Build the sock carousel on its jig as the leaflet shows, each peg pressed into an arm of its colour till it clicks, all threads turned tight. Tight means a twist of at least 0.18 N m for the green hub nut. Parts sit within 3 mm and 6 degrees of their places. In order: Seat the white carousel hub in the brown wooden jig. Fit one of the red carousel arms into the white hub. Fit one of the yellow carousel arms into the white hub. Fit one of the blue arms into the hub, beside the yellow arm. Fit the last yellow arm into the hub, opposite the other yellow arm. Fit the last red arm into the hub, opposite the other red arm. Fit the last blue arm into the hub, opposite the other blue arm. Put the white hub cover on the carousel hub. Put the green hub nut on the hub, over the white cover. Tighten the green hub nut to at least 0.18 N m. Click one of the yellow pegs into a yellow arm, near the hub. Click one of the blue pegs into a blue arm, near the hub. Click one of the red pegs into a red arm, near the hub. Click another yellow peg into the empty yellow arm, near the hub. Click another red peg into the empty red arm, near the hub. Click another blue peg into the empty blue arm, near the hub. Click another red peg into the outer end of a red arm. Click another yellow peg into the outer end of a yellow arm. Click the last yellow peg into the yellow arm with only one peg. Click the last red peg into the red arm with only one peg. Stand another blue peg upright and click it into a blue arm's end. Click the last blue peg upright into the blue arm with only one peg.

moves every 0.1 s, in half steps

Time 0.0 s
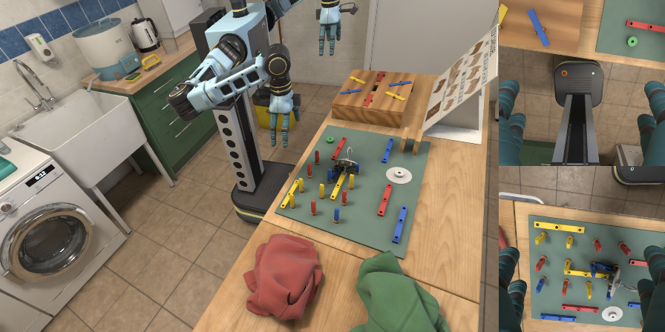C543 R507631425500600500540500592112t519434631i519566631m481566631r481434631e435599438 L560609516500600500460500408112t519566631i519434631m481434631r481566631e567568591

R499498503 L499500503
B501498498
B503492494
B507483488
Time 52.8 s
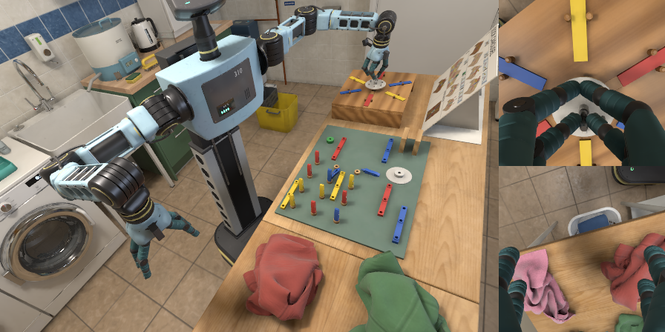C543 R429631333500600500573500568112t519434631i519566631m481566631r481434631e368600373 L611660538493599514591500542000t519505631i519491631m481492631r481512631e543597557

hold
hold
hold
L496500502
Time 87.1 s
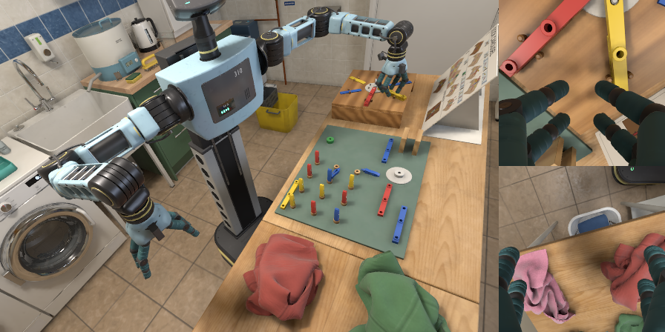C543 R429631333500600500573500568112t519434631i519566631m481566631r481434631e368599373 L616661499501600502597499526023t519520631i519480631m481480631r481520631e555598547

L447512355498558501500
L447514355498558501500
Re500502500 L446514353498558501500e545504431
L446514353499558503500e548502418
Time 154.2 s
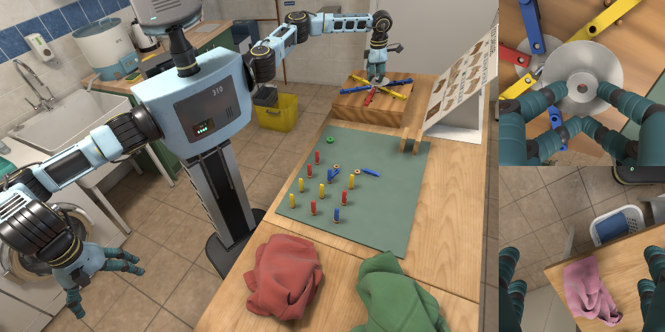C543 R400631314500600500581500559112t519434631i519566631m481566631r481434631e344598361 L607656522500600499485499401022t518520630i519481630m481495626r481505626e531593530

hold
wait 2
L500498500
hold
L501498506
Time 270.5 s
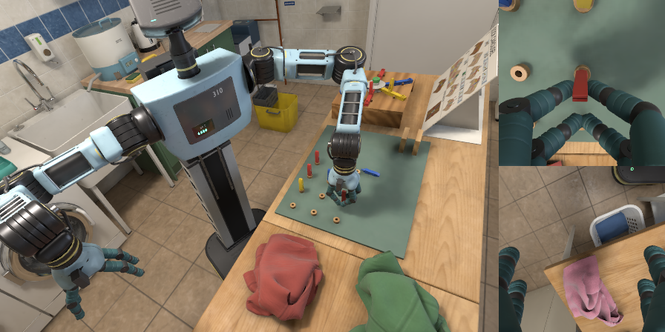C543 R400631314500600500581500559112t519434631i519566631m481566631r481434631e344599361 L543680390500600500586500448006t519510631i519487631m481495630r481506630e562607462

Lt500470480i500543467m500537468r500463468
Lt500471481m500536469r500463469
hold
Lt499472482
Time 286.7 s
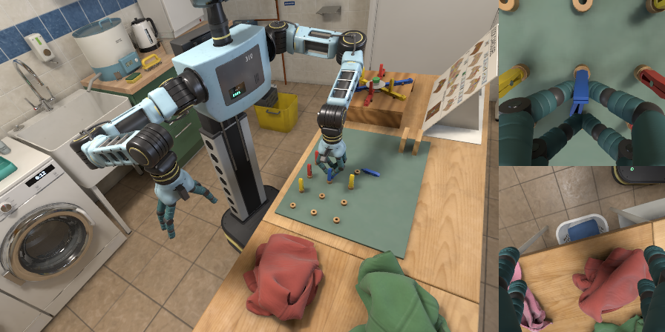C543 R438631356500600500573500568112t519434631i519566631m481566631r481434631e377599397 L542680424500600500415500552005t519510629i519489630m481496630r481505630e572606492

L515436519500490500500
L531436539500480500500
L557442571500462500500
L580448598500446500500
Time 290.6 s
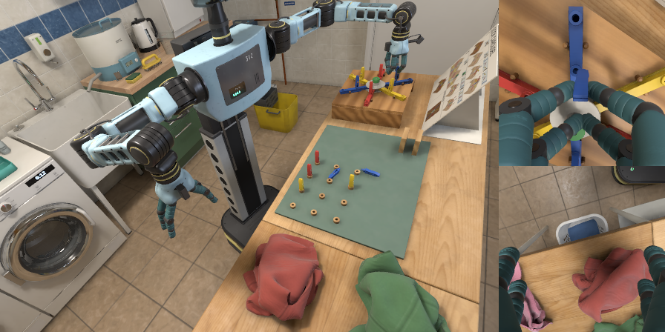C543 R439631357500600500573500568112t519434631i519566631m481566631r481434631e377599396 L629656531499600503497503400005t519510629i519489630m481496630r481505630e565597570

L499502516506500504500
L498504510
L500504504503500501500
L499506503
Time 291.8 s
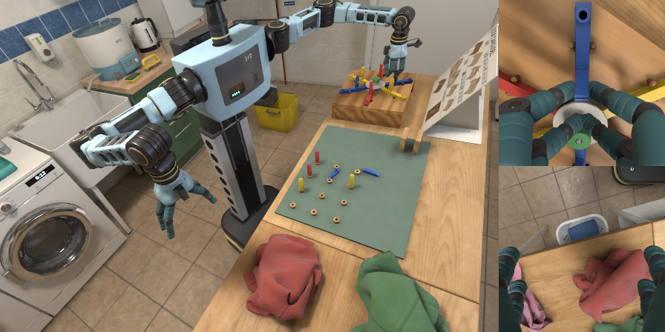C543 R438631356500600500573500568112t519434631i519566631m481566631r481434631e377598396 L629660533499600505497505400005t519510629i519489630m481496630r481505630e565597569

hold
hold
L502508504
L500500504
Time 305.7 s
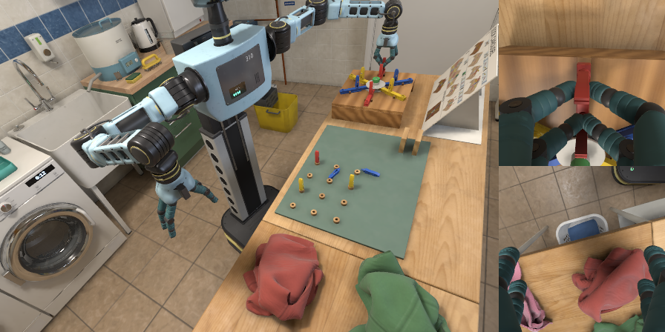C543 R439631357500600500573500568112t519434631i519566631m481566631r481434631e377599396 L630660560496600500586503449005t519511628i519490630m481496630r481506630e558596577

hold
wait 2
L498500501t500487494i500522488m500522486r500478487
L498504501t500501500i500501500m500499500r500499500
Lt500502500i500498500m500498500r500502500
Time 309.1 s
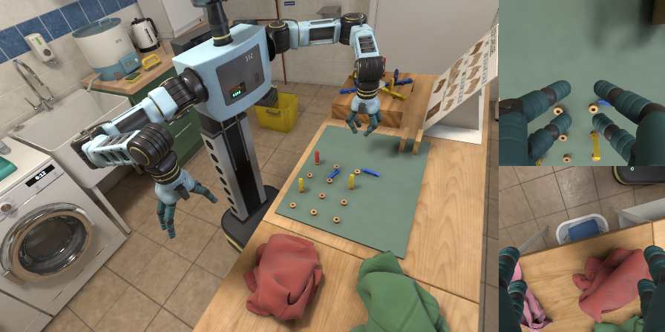C543 R439631356500600500573500568112t519434631i519566631m481566631r481434631e377599396 L571660444499600501580501440020t519518631i519482631m481482631r481518631e581601522

L424526359497504499500e473514354
L424526359497504499500e458512354
L425526361497504499500e443510357
L430528371
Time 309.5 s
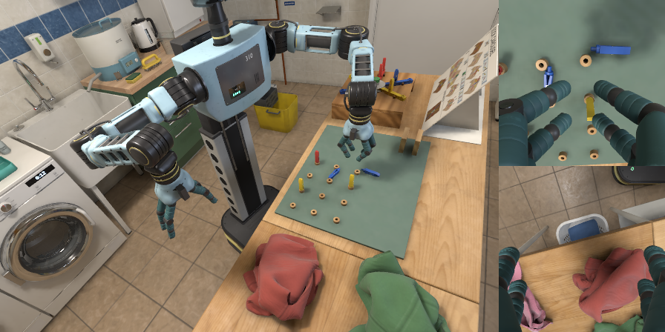C543 R438631356500600500573500568112t519434631i519566631m481566631r481434631e377599397 L559665420499600502579501438020t519518631i519482631m481482631r481518631e575604497

L440530389497502499500
L459536424
L476538456
L488530483495502498500
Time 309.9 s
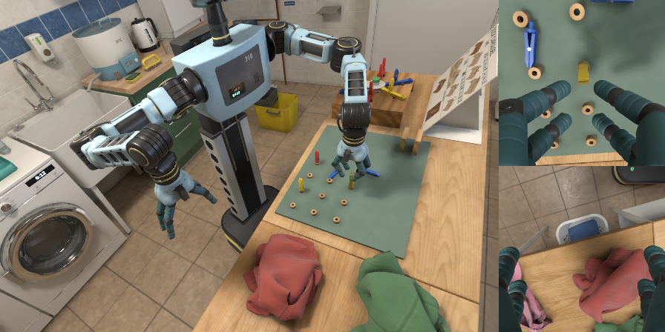C543 R438631356500600500573500568112t519434631i519566631m481566631r481434631e377599397 L552670407500600502578501438020t519518631i519482631m481482631r481518631e565606482

hold
hold
hold
L499500503500500500500
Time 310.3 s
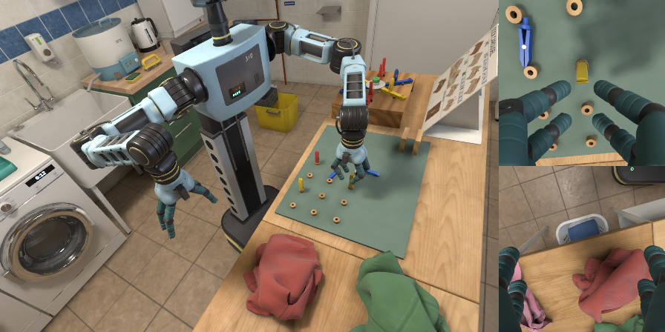C543 R438631356500600500573500568112t519434631i519566631m481566631r481434631e377599397 L552672406500600500578500437020t519518631i519482631m481482631r481518631e564607481

hold
hold
L501516502500492500500
L503532503500486500500t500495500i500504500m500504500r500495500
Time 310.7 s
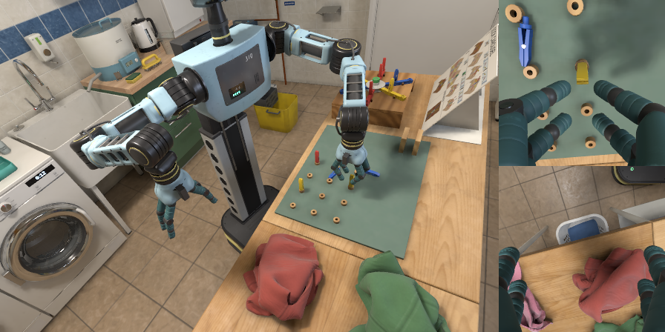C543 R438631356500600500573500568112t519434631i519566631m481566631r481434631e377599397 L552673406500600500579500439020t519518631i519482631m481482631r481518631e564608481

L503544503
L503544503t500495499m500504500
L501532502t500495500i500504500m500504500r500495500
Lt500495500m500504500r500495500
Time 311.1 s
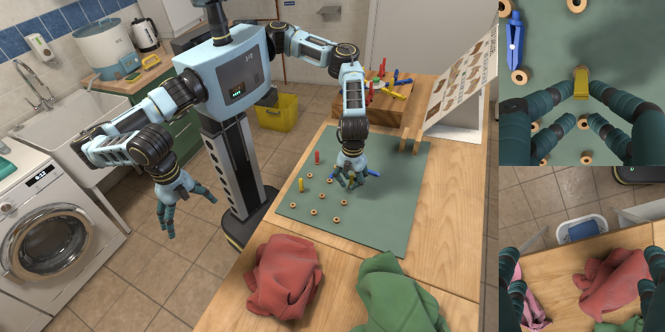C543 R438631356500600500573500568112t519434631i519566631m481566631r481434631e377599397 L552680406500600501582500442010t519512631i519486631m481487631r481512631e563611481

Lt500501500i500499500m500504500
Li500499500m500504500r500495500
Lm500504500r500495500
Lm500504500r500495500
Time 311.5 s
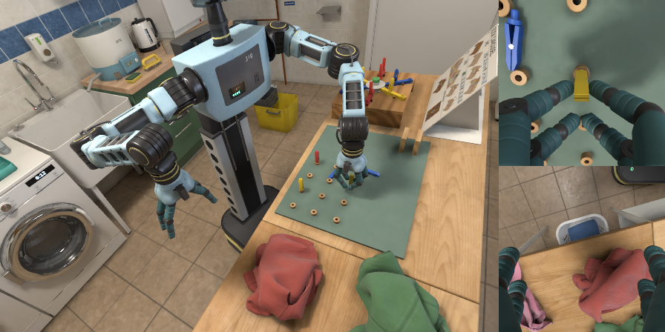C543 R438631356500600500573500568112t519434631i519566631m481566631r481434631e377599397 L552681406500600500582500442012t519513631i519485631m481492631r481507631e563611481

Lm500504500
Lt500495499i500507498m500507498r500493497
Lt500484492i500525488m500523486r500476485
L500498504t500499500i500501500m500503499r500497499
Lt500490495i500517492m500518490r500481490
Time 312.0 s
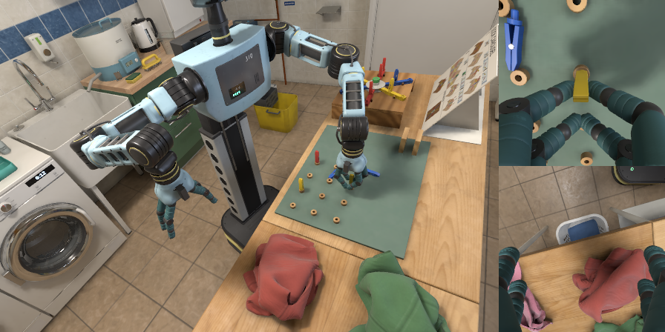C543 R438631356500600500573500568112t519434631i519566631m481566631r481434631e377599397 L552680406500600500582500442007t519511630i519488630m481494631r481505631e563611481

L502498505t500479489i500532480m500532477r500468477
Lt500473483i500540470m500540466r500460465
Lr500461466
hold
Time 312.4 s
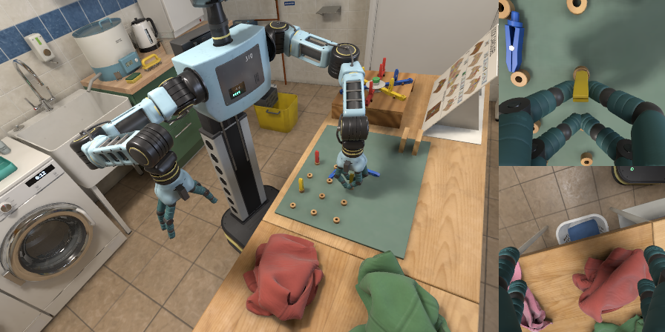C543 R438631356500600500573500568112t519434631i519566631m481566631r481434631e377599397 L553680406500600500582500442005t519510629i519489630m481495630r481504630e563611481

Lm500539467
hold
L499486503
L500464504500498500500
L509448516500494500500
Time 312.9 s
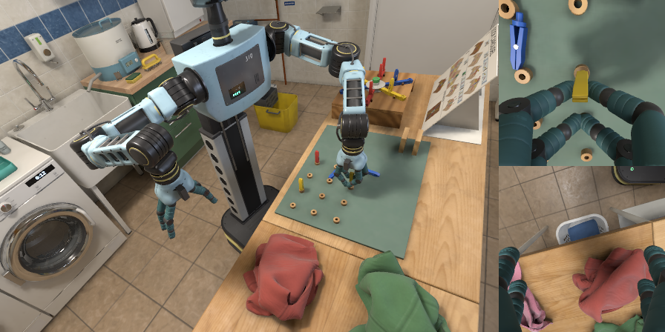C543 R438631356500600500573500568112t519434631i519566631m481566631r481434631e377599397 L552678406500600500582500442005t519510629i519489630m481495630r481504630e563610481

L526446532500488500500
L549454559500480500500
L574462589500470500500
L594468613500462500500
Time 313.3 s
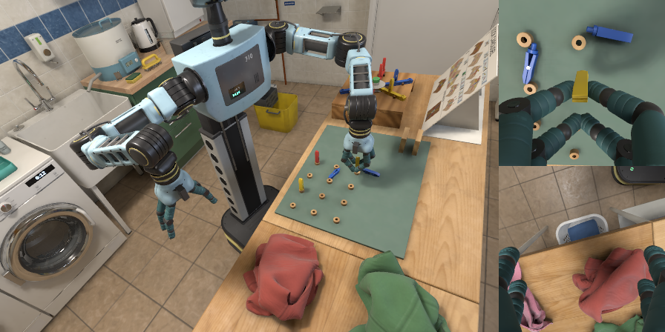C543 R438631356500600500573500568112t519434631i519566631m481566631r481434631e377599397 L561669417501600500589499454005t519510629i519489630m481495630r481504630e571606490

L604470626501458502500
L608470631501456502500
L608470631501456502500
L608472631503454501500
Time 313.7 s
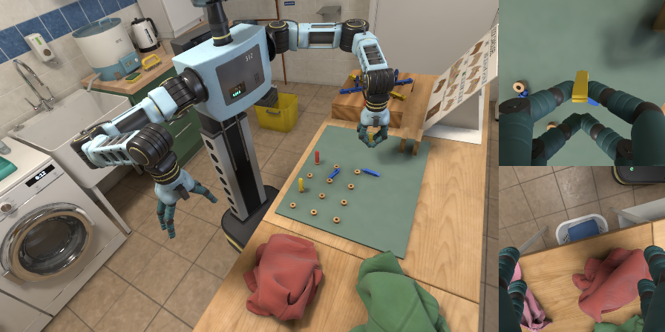C543 R438631356500600500573500568112t519434631i519566631m481566631r481434631e377599397 L580664438500600499597500478005t519510629i519489630m481495630r481504630e579604512

L608472631503454501500
L609472633503454501500t500475485i500539470
L609472633502454499500
L609472633502454499500
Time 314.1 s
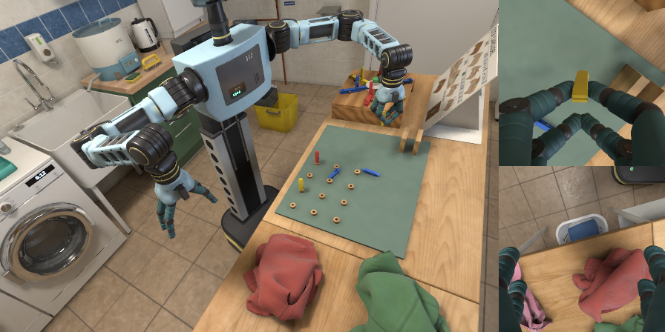C543 R438631356500600500573500568112t519434631i519566631m481566631r481434631e377599397 L598660460500600500600500505005t519510629i519489630m481495630r481504630e581601533

L606472632502456499500
L606470632502456499500
L608470631502456499500
L603474624502456499500
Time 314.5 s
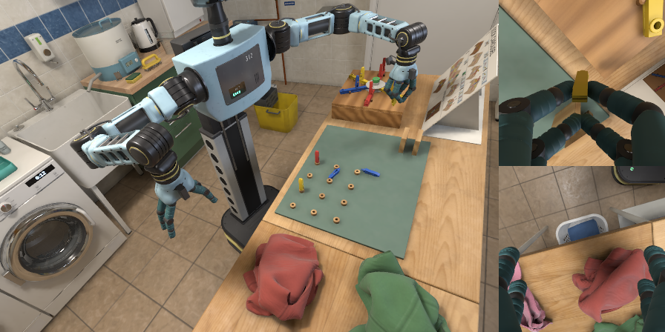C543 R439631357500600500573500568112t519434631i519566631m481566631r481434631e377599396 L617655482500600500595500530005t519510629i519489630m481495630r481504630e578599547

L591478612500460500500
L569494589502470499500
L546512558502480499500
L525522530
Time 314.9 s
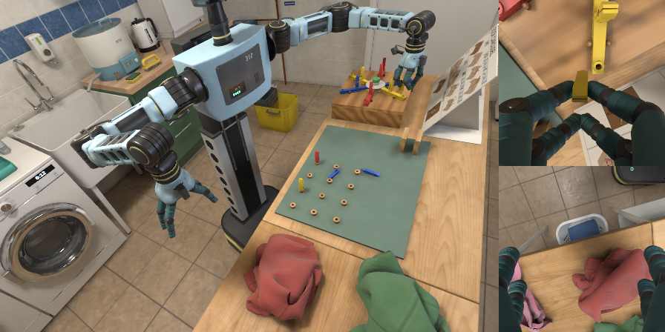C543 R439631357500600500573500568112t519434631i519566631m481566631r481434631e377599396 L628654496499600500589501546005t519510629i519489630m481495630r481504630e576599551

L510516513
hold
hold
hold
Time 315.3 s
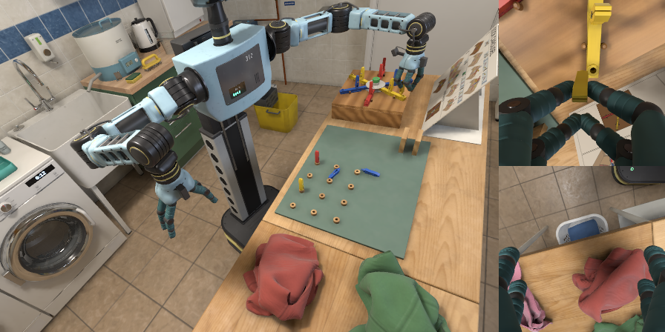C543 R439631357500600500573500568112t519434631i519566631m481566631r481434631e377599396 L629656497500600501588500547005t519510629i519489630m481495630r481504630e576599551

hold
Lt500476486i500539469
L498500501
L497500499
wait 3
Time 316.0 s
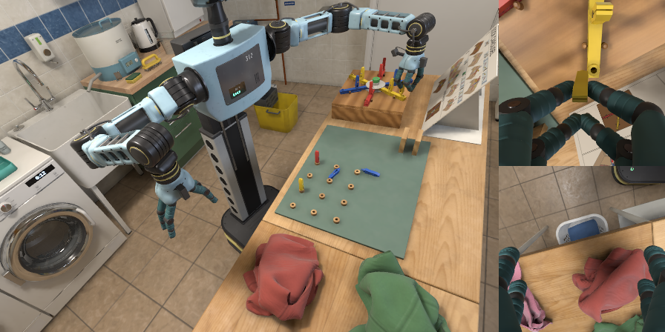C543 R439631357500600500573500568112t519434631i519566631m481566631r481434631e377599396 L629656496500600501588500547005t519510629i519489630m481495630r481504630e576599551

L504502505499500503500
L510504508498500505500
L517506512499500507500e507494486
L518506511499502507500
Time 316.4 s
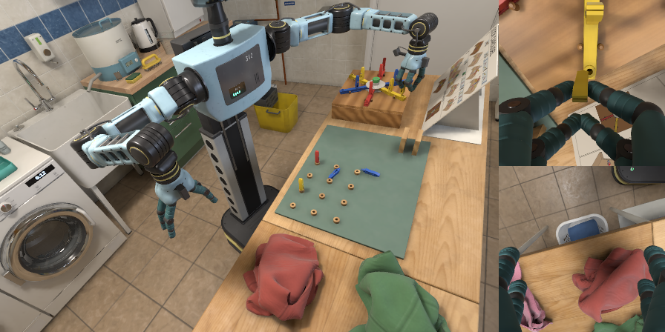C543 R439631357500600500573500568112t519434631i519566631m481566631r481434631e377599396 L631657498497600500588503547005t519510629i519489630m481495630r481504630e576599550

L513504509
L507504506
L502504504
L499506503
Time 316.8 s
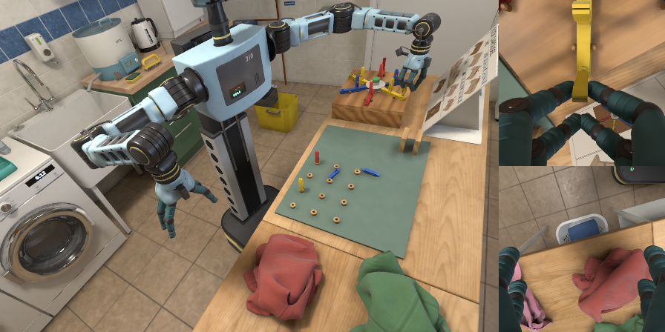C543 R439631357500600500573500568112t519434631i519566631m481566631r481434631e377599396 L633658498495600500589504546005t519510629i519489630m481495630r481504630e577599548

L498508501
L498514501
L498516501
L498520501
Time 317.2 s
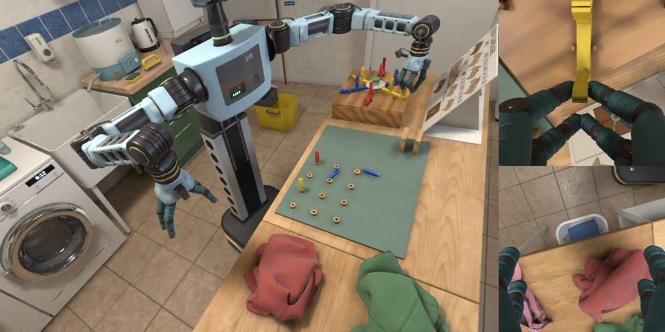C543 R438631357500600500573500568112t519434631i519566631m481566631r481434631e377599396 L633659498495600500589504546005t519510629i519489630m481495630r481504630e577599548

L499524503
L501526502
L501524502
L501516502498500501500
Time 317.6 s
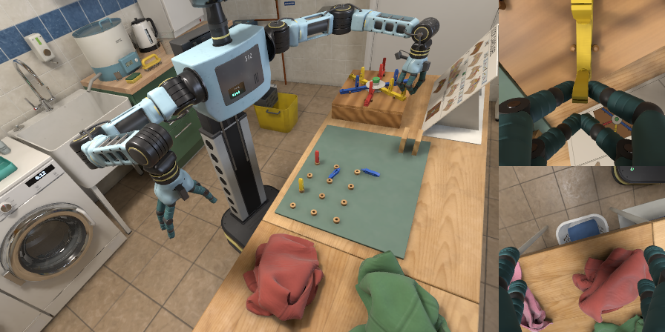C543 R438631356500600500573500568112t519434631i519566631m481566631r481434631e377599396 L633661498495600500589504546005t519510629i519489630m481495630r481504630e577600547

Lt500475484i500538471
hold
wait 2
L500508504
L500500504
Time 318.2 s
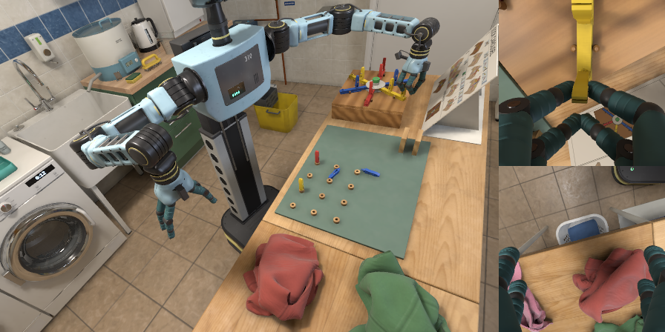C543 R438631356500600500573500568112t519434631i519566631m481566631r481434631e377599396 L633661498495600500589504546005t519510628i519489630m481495630r481504630e577600547

L502496504
L501492502
hold
hold
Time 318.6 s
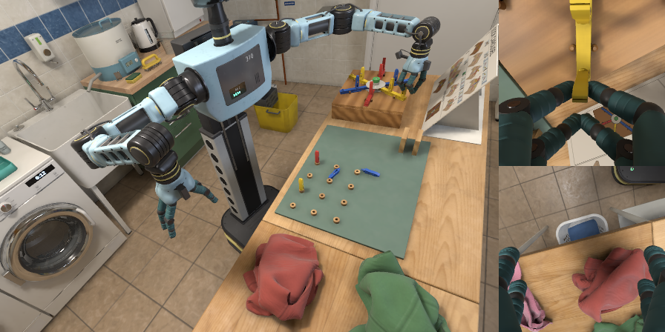C543 R439631357500600500573500568112t519434631i519566631m481566631r481434631e377599396 L633661498495600500589505546005t519510628i519489630m481495630r481504630e577600548

hold
hold
hold
hold
L498500501t500486494i500522489m500523487r500477486
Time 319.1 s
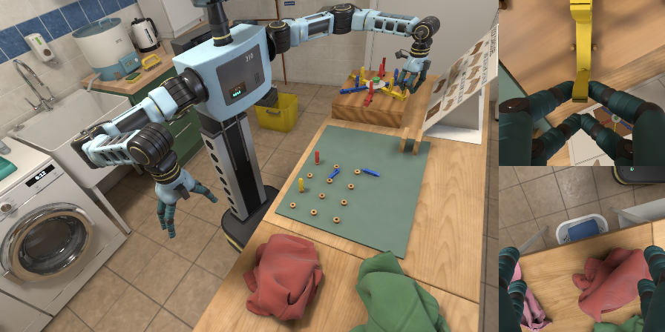C543 R439631357500600500573500568112t519434631i519566631m481566631r481434631e377599396 L633660498495600499589505546005t519510628i519489630m481495630r481504631e577600548

L498502501t500501500i500501500m500499500r500499500
L498504501t500502500i500498500m500498500r500502500
Lt500504500i500496500m500496500r500504500
Lt500506500i500494499m500491499r500511499
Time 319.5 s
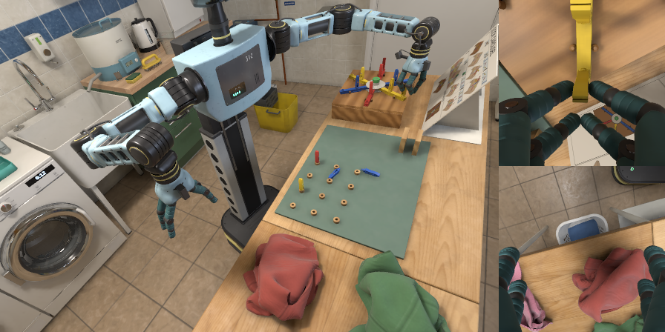C543 R439631357500600500573500568112t519434631i519566631m481566631r481434631e377599396 L633661498495600499589505546012t519514629i519485630m481491631r481507631e577600548

L498494501t500508501i500494500m500491500r500511500
L498476501t500504501i500497500r500509500
L496452502t499500501i500499501m500496500r500505500
L493432499t499499501m500498500
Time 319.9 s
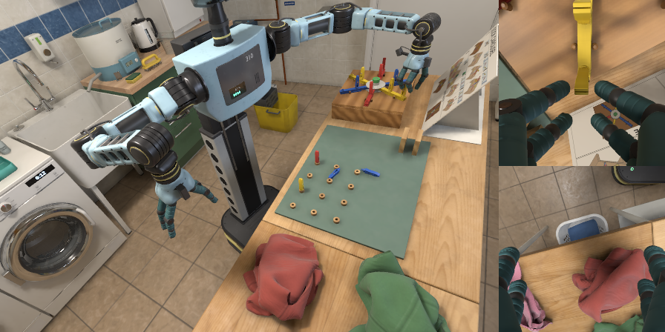C543 R439631357500600500573500568112t519434631i519566631m481566631r481434631e377599396 L633656498495600499589505546021t519519630i519481631m481482631r481518631e577599548

L483424492500504500500
L459442473500510500500
L432468452500516500500
L401494429500522500500
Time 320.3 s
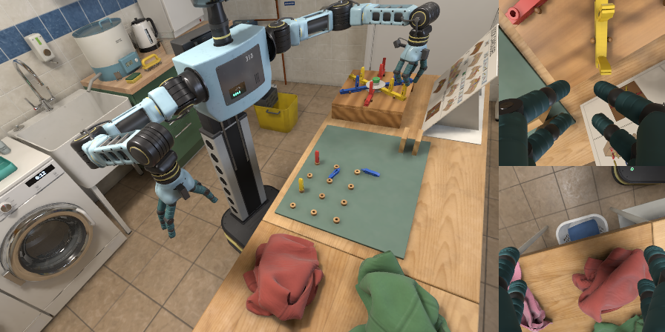C543 R439631357500600500573500568112t519434631i519566631m481566631r481434631e377599396 L625647493496600500591504541021t518518631i519481631m481482631r481518631e577597550

L380510416500528500500
L367520407498532501500
L364522404497532499500
L364524404498532501500e514504463
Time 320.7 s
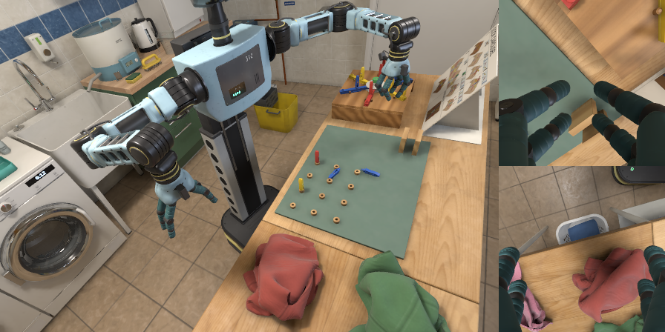C543 R439631357500600500573500568112t519434631i519566631m481566631r481434631e377599396 L607650479497600500597503526021t518518631i519481631m481482631r481518631e577598549

L364524404498532501500e516504449
L364524404498534501500e518504430
L364526404498534501500
L362526405498532501500
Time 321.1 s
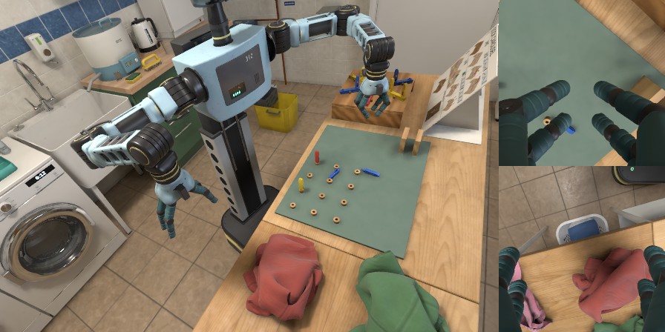C543 R439631356500600500573500568112t519434631i519566631m481566631r481434631e377599396 L581654460498600501600502505021t518518631i519481631m481482631r481518631e580599539

L361526403498532501500
L361524403498532501500
L364524404498534501500
L364524404498534501500e483514371
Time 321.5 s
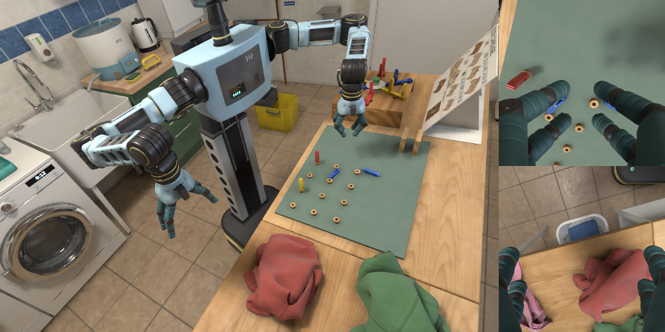C543 R438631356500600500573500568112t519434631i519566631m481566631r481434631e377599396 L558659444499600501599501485021t518518631i519481631m481482631r481518631e581602519

L364524404498532501500e471510364
L362524405497532499500
L364526404497532499500
L364524406497532499500
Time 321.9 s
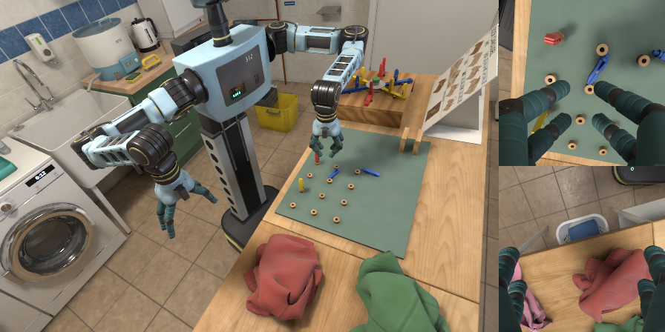C543 R438631356500600500573500568112t519434631i519566631m481566631r481434631e377599396 L535663427500600501594500467021t518518631i519481631m481482631r481518631e574603496

L365524408498532501500
L375524414498530501500
L389526426497526499500
L421534448496518500500
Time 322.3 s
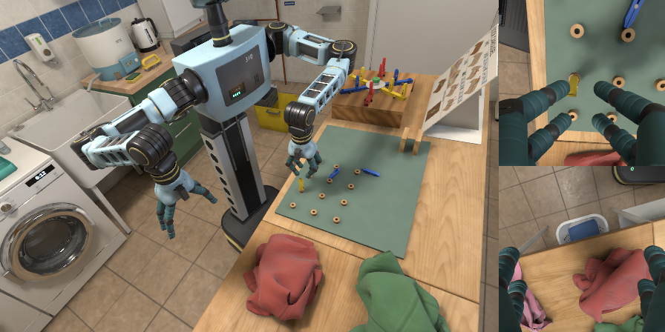C543 R438631356500600500573500568112t519434631i519566631m481566631r481434631e377599396 L515667412501600502588500452021t518518631i519481631m481482631r481518631e560606476

L452538472496512500500
L479530488
hold
L498506501
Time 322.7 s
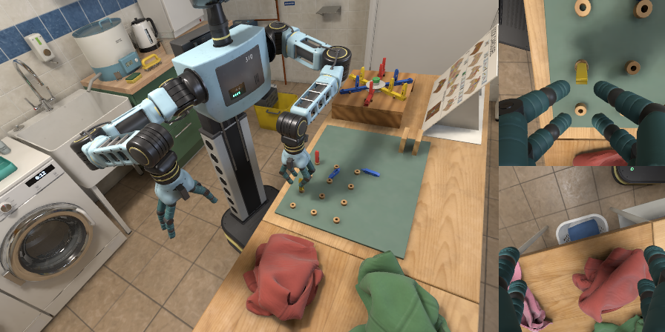C543 R439631356500600500573500568112t519434631i519566631m481566631r481434631e377599396 L511672410501600500586500449021t518518631i519481631m481482631r481518631e554608472

hold
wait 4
L502498504
hold
hold
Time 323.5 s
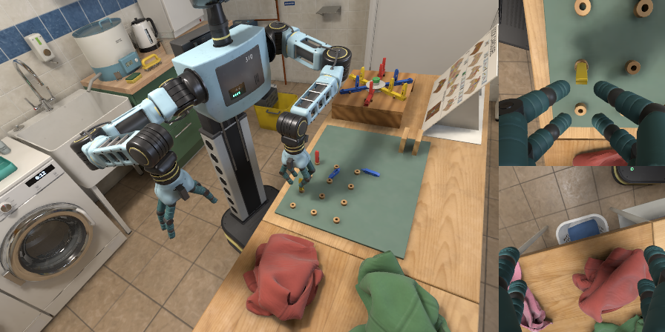C543 R438631356500600500573500568112t519434631i519566631m481566631r481434631e377599396 L511672410500600500586500449021t518518631i519481631m481482631r481518631e554609472

L500500504
hold
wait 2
L499516503
L499532503500502500500t500496500i500505500m500504500r500496500
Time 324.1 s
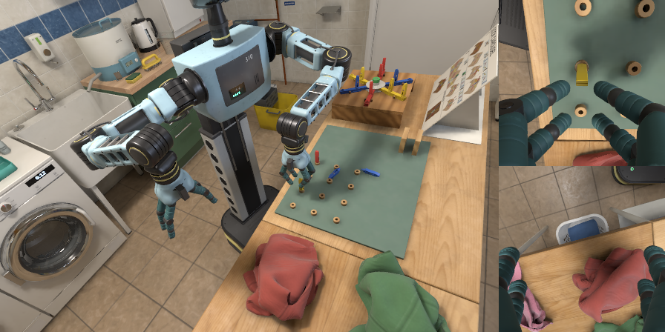C543 R438631356500600500573500568112t519434631i519566631m481566631r481434631e377599396 L511673410500600500586500449021t518518631i519481631m481482631r481518631e555609472

L500544504
L502544504t500496500i500505500m500504500r500496500
L500530504t500496500i500505500m500505500r500496500
L499514503t500496500i500505500r500496500
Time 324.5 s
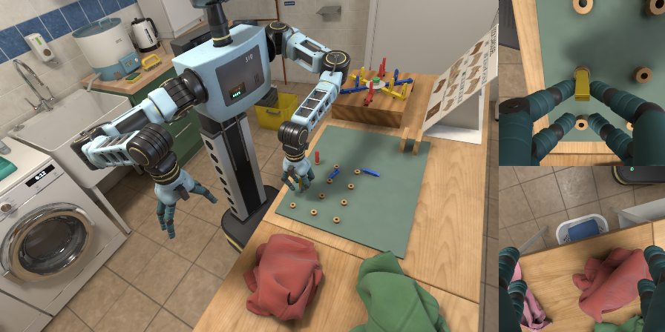C543 R438631356500600500573500568112t519434631i519566631m481566631r481434631e377599396 L511680410500600500585500448010t518513631i519487631m481487631r481513631e553612472

Lt500496500i500502500m500505500r500496500
Lt500501500i500499500m500505500r500496500
Lm500505500r500496500
Li500500499m500505500r500496500
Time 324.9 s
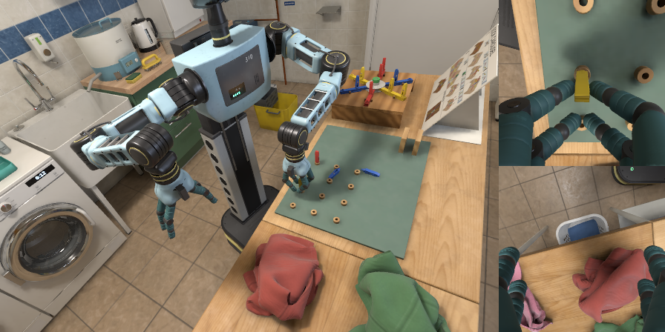C543 R438631356500600500573500568112t519434631i519566631m481566631r481434631e377599396 L511680410500600500585500448011t518514631i519486632m481493631r481509631e553612472

Lr500496500
Lt500495498i500509497m500507497r500493497
L502486504t500483492i500525487m500523486r500477486
L502466504t500474485i500538474m500535472r500465473
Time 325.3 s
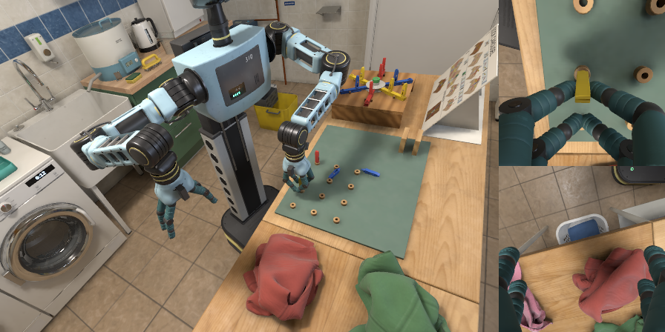C543 R438631356500600500573500568112t519434631i519566631m481566631r481434631e377599396 L511679410500600500585500448006t518511630i519489630m481495630r481506630e553612472

L510446513500498500500t500472483i500540469m500538467r500462468
L525436530500494500500
L548434557500486500500
L572436586500480500500
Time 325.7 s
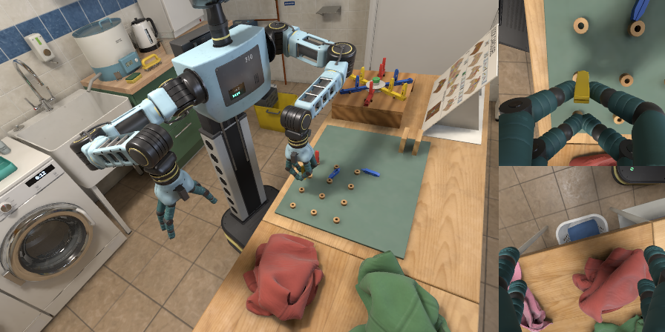C543 R438631356500600500573500568112t519434631i519566631m481566631r481434631e377599396 L516669415501600499588499452005t518511629i519490630m481496630r481505630e559608476

L589438607501474502500
L597438621503472501500
L600444626503472501500
L599454630504472500500
